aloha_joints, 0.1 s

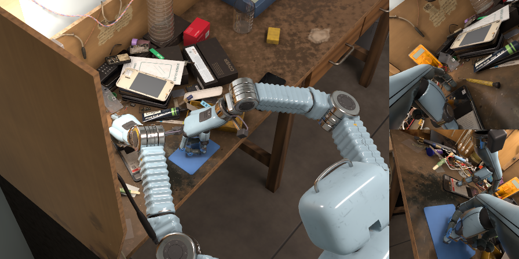R joints 101 63 -45 93 83 -78 13, 703 -88 779, -17 -14 -97, 76 61 -22, 0, tips 23 77 127, 24 92 125, 5 62 78, -10 58 73, -21 58 67. L joints 112 37 -48 55 58 -70 23, 859 19 784, -7 1 -100, -96 29 7, 108, tips 13 -20 126, 25 -155 128, 6 -155 127, -9 -63 72, -21 -61 62. Torso joints 70. Camera 79 683 2145, 39 -47 -79, -77 -64 0
[1.952, 0.650, -0.829, 0.966, 1.006, -1.215, 0.396, 1.00, 0.013, -0.020, 0.126, 0.025, -0.155, 0.128, 0.006, -0.155, 0.127, -0.009, -0.063, 0.072, -0.021, -0.061, 0.062, 1.770, 1.108, -0.783, 1.630, 1.443, -1.365, 0.233, 0.00, 0.023, 0.077, 0.127, 0.024, 0.092, 0.125, 0.005, 0.062, 0.078, -0.010, 0.058, 0.073, -0.021, 0.058, 0.067, 0.070]

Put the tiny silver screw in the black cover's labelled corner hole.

[1.948, 0.656, -0.828, 0.982, 1.005, -1.220, 0.403, 1.00, 0.012, -0.019, 0.125, 0.025, -0.155, 0.128, 0.006, -0.155, 0.127, -0.010, -0.063, 0.071, -0.020, -0.061, 0.062, 1.770, 1.108, -0.783, 1.630, 1.443, -1.365, 0.233, 0.00, 0.022, 0.077, 0.128, 0.024, 0.092, 0.125, 0.005, 0.062, 0.079, -0.010, 0.058, 0.073, -0.019, 0.058, 0.067, 0.070]
